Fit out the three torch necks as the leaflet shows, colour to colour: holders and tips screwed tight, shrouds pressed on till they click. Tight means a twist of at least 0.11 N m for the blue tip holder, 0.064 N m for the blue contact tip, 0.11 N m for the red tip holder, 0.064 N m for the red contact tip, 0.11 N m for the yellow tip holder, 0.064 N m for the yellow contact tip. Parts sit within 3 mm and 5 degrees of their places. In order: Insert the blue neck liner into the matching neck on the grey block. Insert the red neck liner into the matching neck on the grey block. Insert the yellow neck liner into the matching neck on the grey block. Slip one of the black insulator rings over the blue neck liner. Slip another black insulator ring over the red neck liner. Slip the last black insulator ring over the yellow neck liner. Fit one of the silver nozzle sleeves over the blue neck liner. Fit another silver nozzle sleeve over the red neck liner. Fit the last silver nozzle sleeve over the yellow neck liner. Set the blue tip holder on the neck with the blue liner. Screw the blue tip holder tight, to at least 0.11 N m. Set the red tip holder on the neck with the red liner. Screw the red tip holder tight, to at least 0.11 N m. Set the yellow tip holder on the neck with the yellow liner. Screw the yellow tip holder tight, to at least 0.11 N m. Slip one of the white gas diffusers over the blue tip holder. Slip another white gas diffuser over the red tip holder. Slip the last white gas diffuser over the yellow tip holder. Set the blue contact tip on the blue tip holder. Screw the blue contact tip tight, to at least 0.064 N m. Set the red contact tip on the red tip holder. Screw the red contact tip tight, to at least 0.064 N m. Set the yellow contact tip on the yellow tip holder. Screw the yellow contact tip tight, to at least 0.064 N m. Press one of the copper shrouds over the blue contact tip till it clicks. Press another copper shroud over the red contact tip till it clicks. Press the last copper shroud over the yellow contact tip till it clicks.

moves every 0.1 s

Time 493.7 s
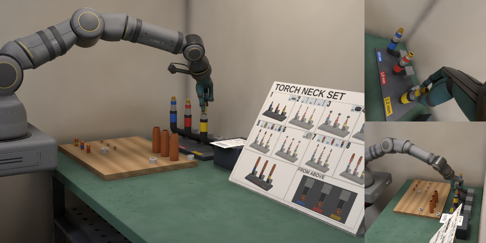C511 R516563631501600498549502587007t511525606i515551606m506537559e432502583

Rt503499499i498500499
Rt501497500i499503500
Rt500495500i499504500
Rt498497500i502503500
Rt493499500i507501500
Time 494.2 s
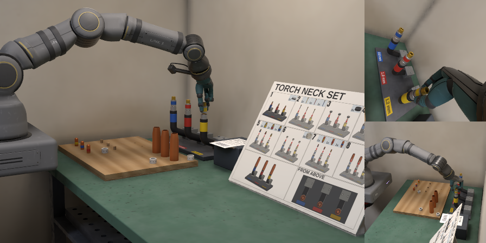C511 R516563631501600498549502587013t513520605i513554606m506537559e432502583

Rt488503500i511497500
Rt487506500i512494500
Rt493507499i507493499
Rt501510499i500491498
Rt508512499i494488497
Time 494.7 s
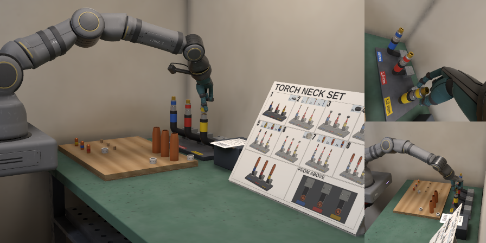C511 R516563631501600498549502587003t501527605i525547605m506537559e432502583

Rt510512498i493488496
Rt510507499i494491497
Rt510506499
Rt511507499i495491496
Rt511508498i495491496
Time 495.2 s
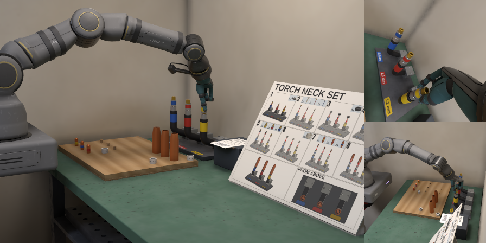C511 R516563631501600498549502587002t504528605i522547606m506537559e432502583

Rt510509497
Rt510510496i495490495
Rt509511496i495489495
Rt509512496
hold
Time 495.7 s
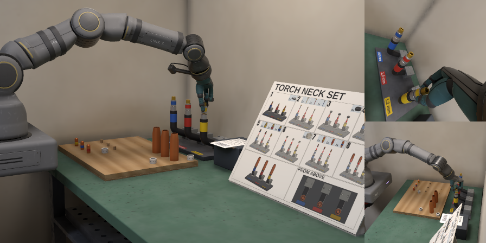C511 R516563631501600498549502587007t512524605i514550606m506537559e432502583

Rt502498500i499502500
Rt501495500i500505500
Rt499495500
Rt495497500i505502500
Rt489501500i509499500
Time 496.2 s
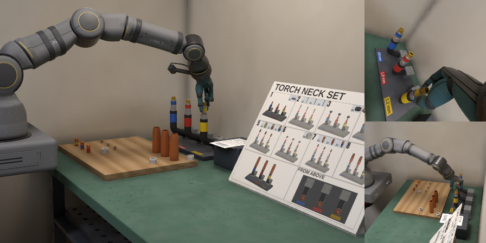C511 R516563631501600498549502587014t513520605i514555606m506537559e432502583

Rt487505500i512495500
Rt490507500i509493500
Rt498509500i503492499
Rt505512499i496489497
Rt510513498i493487496
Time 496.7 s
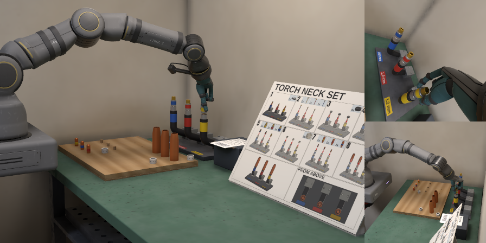C511 R516563631501600498549502587001t502528605i525547605m506537559e432502583

Rt510507499i494491497
Rt510506499
Ri495491496
Rt510508498i495491496
Rt510509497
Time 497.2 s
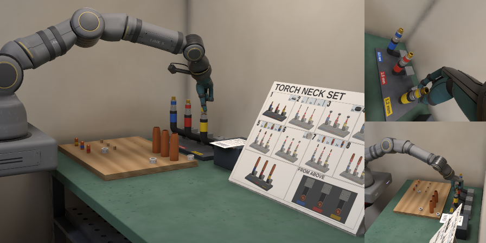C511 R516563631501600498549502587003t505527605i521548606m506537559e432502583

Rt510510497i495490495
Rt510511496i496489495
Ri496489495
Rt508513496i498488496
Rt503499500i498501500
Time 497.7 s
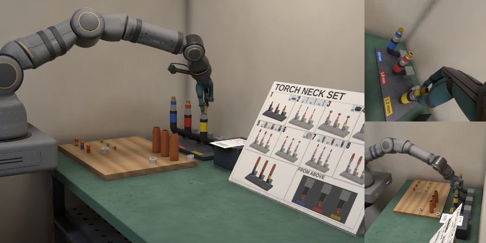C511 R516563631501600498549502587007t512524605i515550606m506537559e432502583

Rt502496500i499504500
Rt500495500i499504500
R500500500t497497500i502503500
Rt491500500i507500500
Rt488504500i512496500
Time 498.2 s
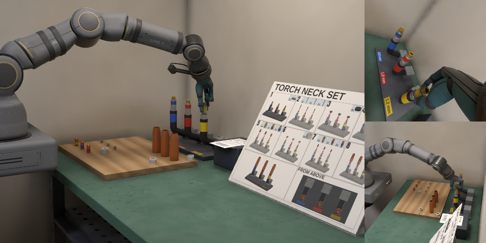C511 R516563631501600498549502587013t511520605i515555606m506537559e432502583

Rt488506500i512494500
Rt494508500i506493499
Rt502510499i498490498
Rt509513498i493488496
Rt512508499
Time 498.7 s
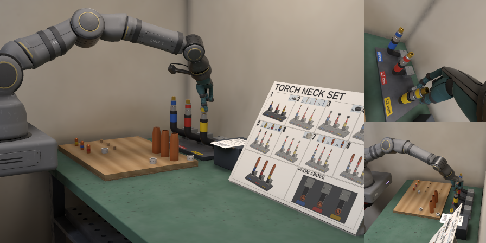C511 R516563631501600498549502587000t502529605i524546605m506537559e432502583

hold
Ri495491497
Rt510508498i495491496
Ri495491496
Rt510510497i495490495
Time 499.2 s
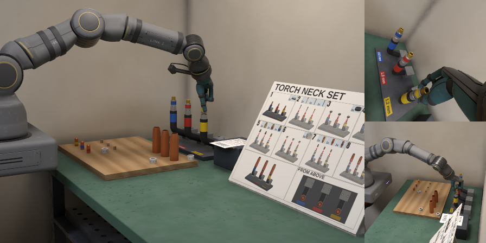C511 R516563631501600498549502587004t506526605i521548606m506537559e432502583

Rt510511496i495490495
Rt510512496
hold
Rt504500500i498500500
Rt502498500i498503500
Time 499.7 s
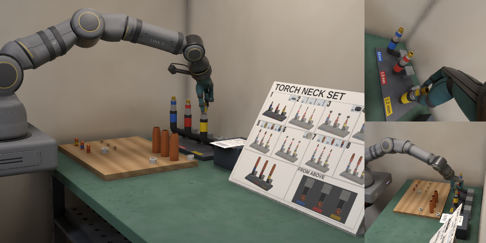C511 R516563631501600498549502587007t512524605i514551605m506537559e432502583

Rt502496500i498505500
Rt500497500i501504500
Rt494498500i505502500
Rt489502500i511498500
Rt487505500i512494500
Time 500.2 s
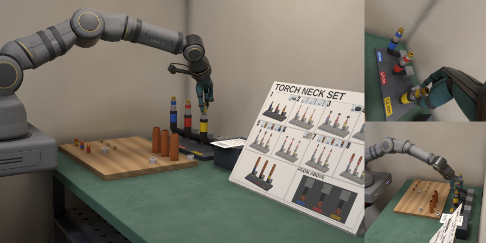C511 R516563631501600498549502587013t508520605i518555606m506537559e432502583

Rt491507500i508493500
Rt499509499i501491499
Rt507512499i495488497
Rt510513498i493487496
Rt510507499i494491497
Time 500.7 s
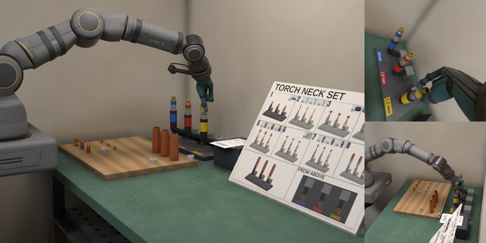C511 R516563631501600498549502587000t502529605i524546605m506537559e432502583

Rt511506499
Ri495491496
Rt510508498i495491496
Rt510510497i495491495
Rt510510496i495490495
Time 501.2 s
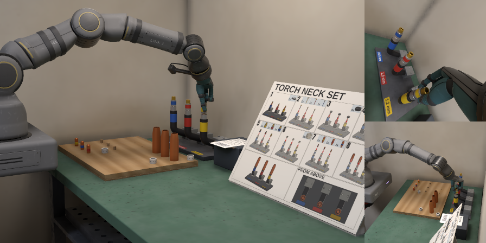C511 R516563631501600498549502587005t507526605i519549606m506537559e432502583

Rt510512496i496489495
hold
Ri499488496
Rt502499500i499501500
Rt501496500i499504500
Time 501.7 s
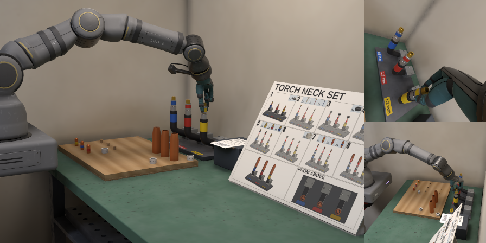C511 R516563631501600498549502587008t513524605i513551606m506537559e432502583

Rt500495500i499505500
Rt497497500i504503500
Rt491501500i509500500
Rt487505500i512496500
Rt488507500i510494500
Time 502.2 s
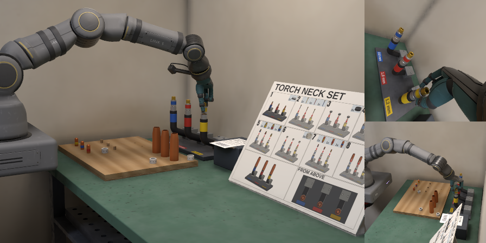C511 R516563631501600498549502587012t506521605i521554606m506537559e432502583

Rt496508499i504492499
Rt504511499i497489498
Rt510513498i493487496
Rt511507499i494490497
hold
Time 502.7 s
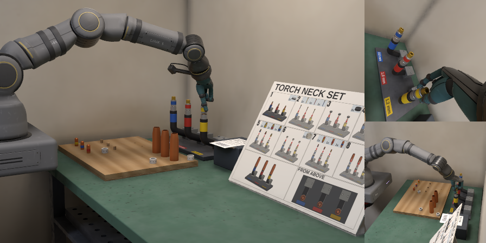C511 R516563631501600498549502587000t503529605i523546606m506537559e432502583

Rt510507499i495491496
Rt510508498
Rt510509497i495491495
Rt510510497i495490495
Rt510511496
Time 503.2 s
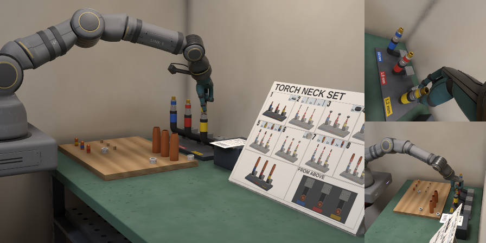C511 R516563631501600498549502587004t506526605i520549606m506537559e432502583

Ri496489496
Rt508513496
Rt504500500i497501500
Rt503497500i499503500
Rt502495500i500504500
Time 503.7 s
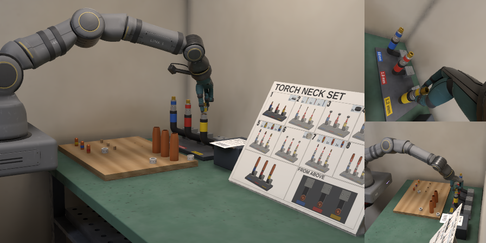C511 R516563631501600498549502587008t512523605i513551606m506537559e432502583

Rt499497500i502503500
Rt493499500i507501500
Rt488503500i511497500
Rt487506500i512494500
Rt492507499i506493499
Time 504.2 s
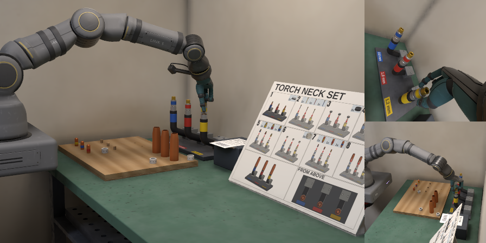C511 R516563631501600498549502587011t506521605i521553606m506537559e432502583

Rt501510499i500491498
Rt508512499i494488497
Rt510512499i493488496
Rt510507500i494491497
Rt510506499i495492496
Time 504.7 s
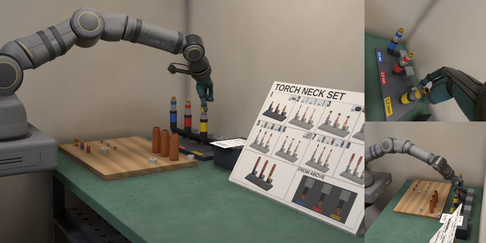C511 R516563631501600498549502587000t503529605i523546606m506537559e432502583

Rt511507498i495492496
hold
R500500499t510509497i495490496
Rt510511497i495490496
hold
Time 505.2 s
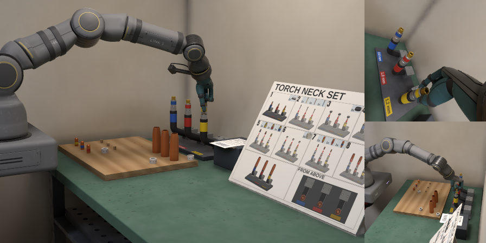C511 R516563631501600498549502587006t508525605i518549606m506537559e432502583

Rt509512496
Rt507513496
Rt503498499i498502499
Rt502495500i498505500
Rt500495500
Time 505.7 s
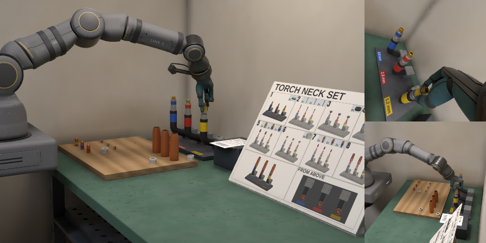C511 R516563631501600498549502587010t513522605i514552606m506537559e432502583

Rt495497500i503502500
Rt489501500i509498500
Rt487505500i512495500
Rt490507500i509494500
Rt498509500i503492499
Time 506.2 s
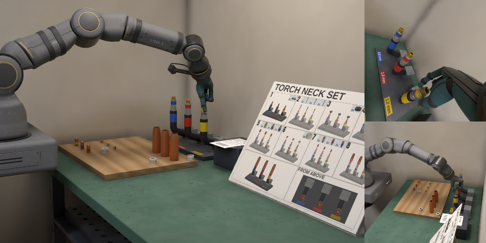C511 R516563631501600498549502587010t502522605i523552606m506537559e432502583

Rt506512499i497489497
Rt510513498i493487496
Rt511507499i494490497
Rt510506499
Ri495491496
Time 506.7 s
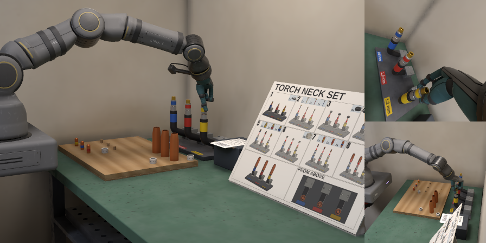C511 R516563631501600498549502587001t504529605i523547606m506537559e432502583

Rt510508498
Rt510508498i494490495
Rt511509497
Rt511510497i495489495
hold
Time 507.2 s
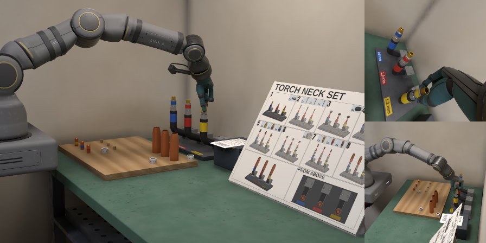C511 R516563631501600498549502587006t508525605i517550606m506537559e432502583

Rt509512496
Rt504499500i498501500
Rt503496500i498504500
Rt502495500i499504500
Rt498496500i502503500
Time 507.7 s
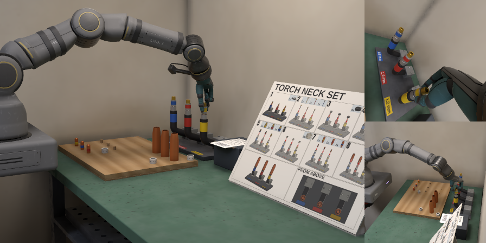C511 R516563631501600498549502587010t512522605i513553606m506537559e432502583

Rt492499500i508500500
Rt488504500i512496500
Rt488507500i511494500
Rt495508500i506493499
Rt503510499i498490498
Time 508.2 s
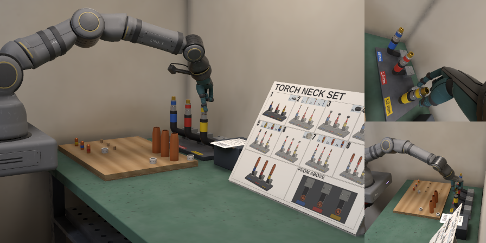C511 R516563631501600498549502587008t501524605i525551606m506537559e432502583

Rt509512498i493488496
Rt511508499
hold
Rt510507499
Rt510508498i496491496
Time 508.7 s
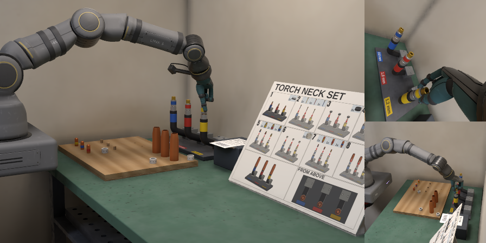C511 R516563631501600498549502587002t504527605i522547606m506537559e432502583

Ri495491496
Rt510510497
Rt510510496i495490495
Rt510512496
hold
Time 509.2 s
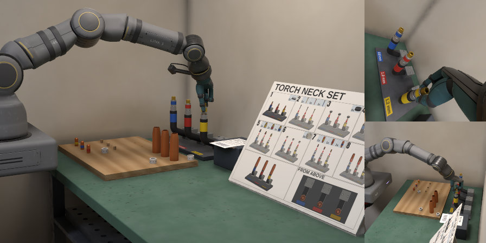C511 R516563631501600498549502587007t510524605i516550606m506537559e432502583

Rt504500500i498500500
Rt502498500i498502500
Rt502495500i498504500
Rt500496500i500503500
Rt494498500i505502500
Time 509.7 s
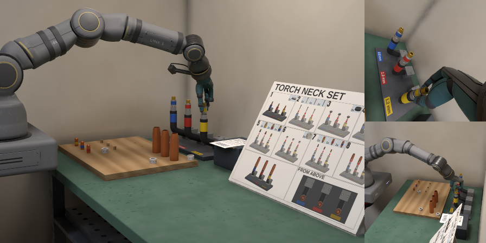C511 R516563631501600498549502587013t513520605i513554606m506537559e432502583

Rt489502500i511498500
Rt487506500i512495500
Rt491508500i508493500
Rt499510500i501491499
Rt507512499i495488497
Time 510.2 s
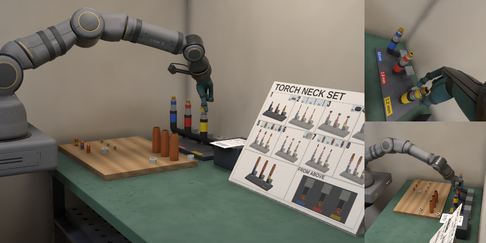C511 R516563631501600498549502587004t500526605i525548606m506537559e432502583

Rt510513498i493487496
Rt511507499i494491497
hold
Rt511506499i495491496
Rt510508497i495491495
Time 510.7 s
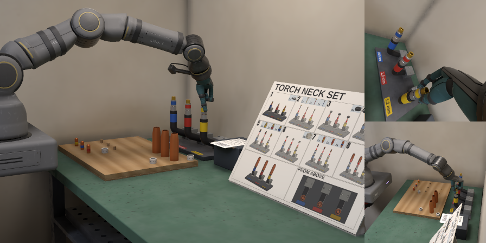C511 R516563631501600498549502587002t505527605i522547606m506537559e432502583

R500500499t510509497i495490495
Rt510510496i495490495
Rt510511496
Rt509512496
Ri499488496
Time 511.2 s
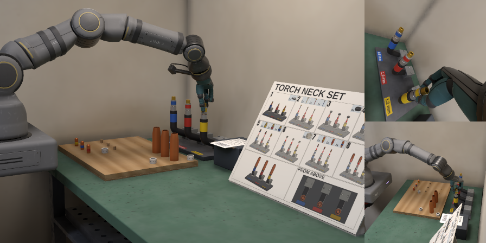C511 R516563631501600498549502587007t510524605i516550606m506537559e432502583

Rt503499500i498501500
Rt502496500i498504500
Rt501496500i499504500
Rt496497500i503503500
Rt490500500i508500500
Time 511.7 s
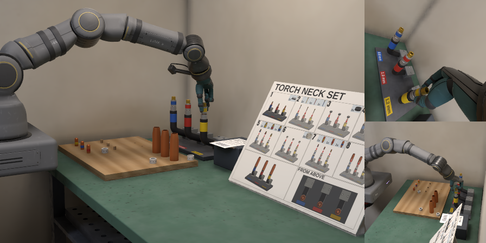C511 R516563631501600498549502587013t513520605i513554606m506537559e432502583

Rt487504500i512496500
Rt489506500i511494500
Rt496508500i504492499
Rt504511499i497490497
Rt510513499i493487496
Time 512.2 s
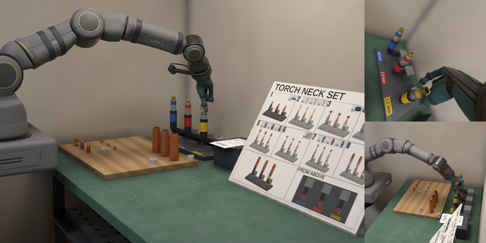C511 R516563631501600498549502587002t501528605i525547605m506537559e432502583

Rt511508499i494490497
Ri495491497
Ri495491496
Rt509508498i494491496
Rt510509497i494490495
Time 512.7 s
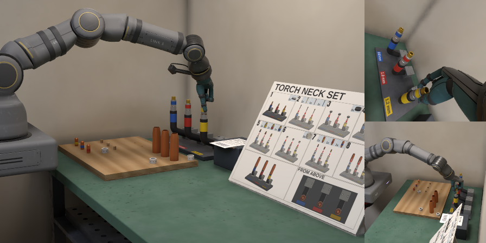C511 R516563631501600498549502587003t505527605i522548606m506537559e432502583

hold
Rt510511496i496489495
hold
Rt508513496i498488496
Rt503500500i498500500
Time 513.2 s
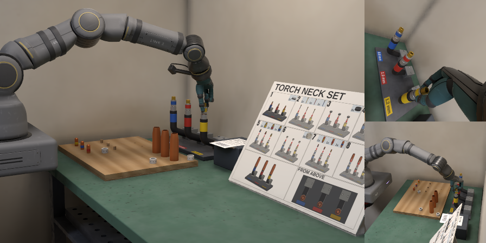C511 R516563631501600498549502587007t512524605i514550606m506537559e432502583

Rt502497500i499503500
Rt501495500i500504500
Rt498497499i502503499
Rt492499500i506501500
Rt488503500i511498500
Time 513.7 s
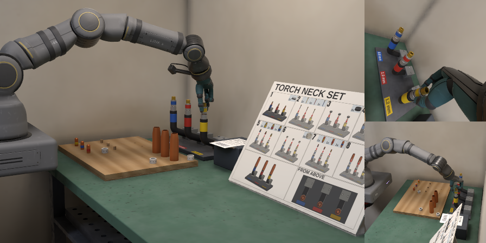C511 R516563631501600498549502587013t512520605i515554605m506537559e432502583

Rt487506500i512495500
Rt493508500i507493500
Rt501510499i500491498
Rt508512499i494488497
Rt510512498i493487496
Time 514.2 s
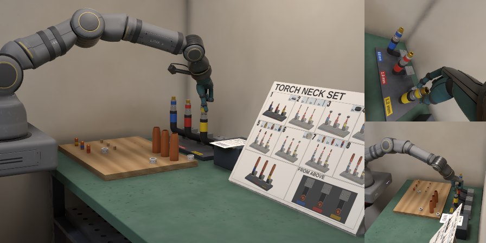C511 R516563631501600498549502587000t502529605i524546605m506537559e432502583

Rt510506499i494491497
Rt510506499
Rt510507499
Rt510508498i495491496
Rt510509497i495490495
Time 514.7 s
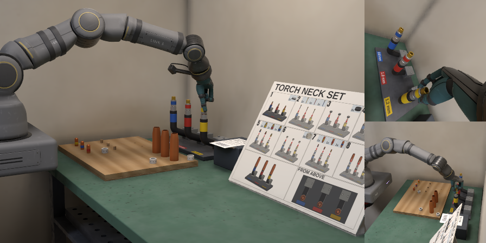C511 R516563631501600498549502587003t505527605i521548606m506537559e432502583

Ri495490495
Rt510511496i496489495
hold
Ri499488496
Rt502498500i498502500
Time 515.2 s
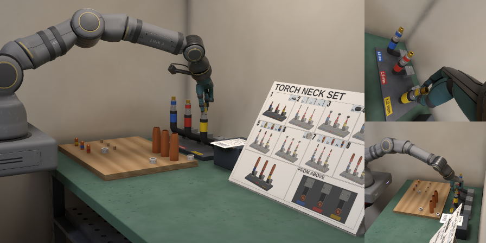C511 R516563631501600498549502587007t512524605i514550606m506537559e432502583

Rt501495500i499505500
Rt500495500
Rt495498500i504502500
Rt490502500i510499500
R500500500t487505500i513495500
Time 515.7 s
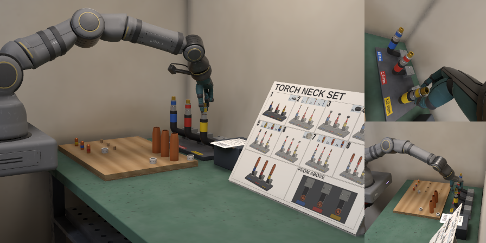C511 R516563631501600498549502587014t511520605i515555606m506537559e432502583

Rt490507500i509493500
Rt497508500i502492499
Rt506511499i496489497
Rt510513498i493487496
Rt511508499i495491497
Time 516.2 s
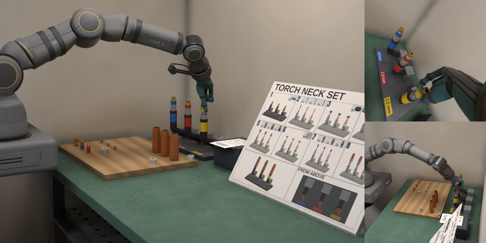C511 R516563631501600498549502587000t502529605i524546605m506537559e432502583

Ri495491497
Ri495491496
Rt510508498i494491496
Rt510509497i494491495
Rt511510496i495490495
